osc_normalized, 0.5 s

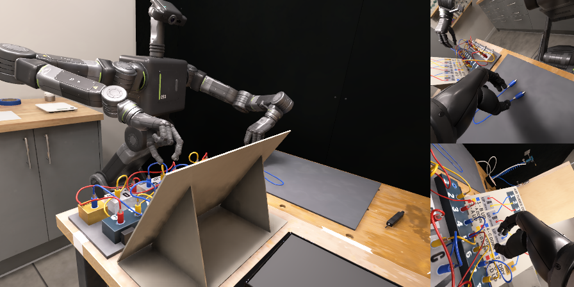R 403 -419 1020, 52 -25 -82, 80 47 37, 27, tips 15 26 124, 24 68 125, 6 68 126, -10 40 66, -21 39 60. L 487 60 940, 0 0 -100, 55 83 0, 28, tips 15 -25 125, 24 -68 126, 6 -69 125, -10 -40 67, -21 -39 60. Base. Camera 818 -949 1292, -43 84 -32, 87 48 8

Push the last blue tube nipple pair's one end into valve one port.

[0.000, 0.002, 0.001, 0.000, 0.000, 0.000, 0.43, 0.000, 0.000, 0.000, 0.000, 0.000, 0.000, 0.000, 0.000, 0.000, 0.000, 0.000, 0.000, 0.000, 0.000, 0.000, -0.089, 0.071, -0.304, 0.005, -0.001, 0.048, 0.44, 0.000, 0.000, 0.000, 0.000, 0.000, 0.000, 0.001, 0.008, 0.001, 0.000, 0.000, 0.000, 0.000, 0.000, 0.000, 0.000, 0.000, 0.000]
